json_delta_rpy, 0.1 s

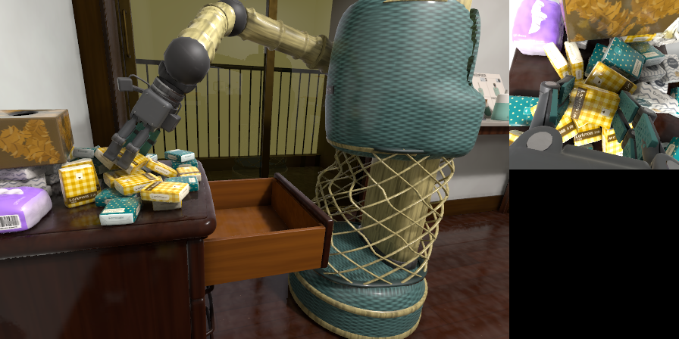R 783 356 736, 58 -5 -81, -10 -99 -1, 68. Base. Camera 580 924 872, -12 -95 -29, -99 12 3

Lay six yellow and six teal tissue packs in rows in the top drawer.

{"arm": {"position": {"x": -6.3, "y": 0.6, "z": 8.4}, "grip": 0.60}}
